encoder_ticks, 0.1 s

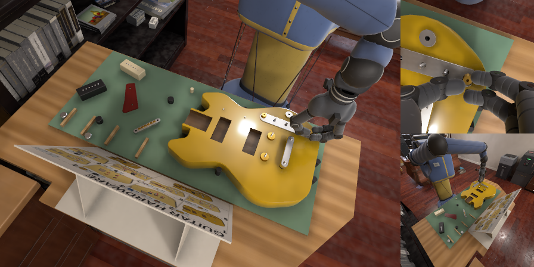R joints 112 -9 -99 92 -77 20 76, 601 318 63, 0 0 -100, -44 90 0, 2, tips 0 -15 159, 15 14 161, -15 5 158. Torso joints 552. Base. Camera 1154 244 716, -47 -24 -85, -56 82 8
3317,1945,926,3100,1174,2278,2915,2,0,-15,159,15,14,161,-15,5,158,552,0,0,2048

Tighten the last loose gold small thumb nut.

3317,1945,926,3099,1174,2278,2915,0,0,-7,155,15,5,157,-15,5,158,552,0,0,2048
